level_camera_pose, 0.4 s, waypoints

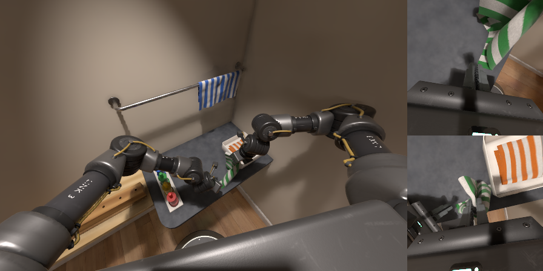R 164 606 370, -16 95 28, 87 0 49, 8. L 64 726 301, 32 87 38, 75 1 -66, 5. Base. Head -11 49. Camera 772, 0 75 66, 100 0 0
R541652342484595528587500549008 L516682325532587538575501434005 B500500500 E500500

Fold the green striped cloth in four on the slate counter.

R541652342484595528587500549004 L521686325538586532564500423000
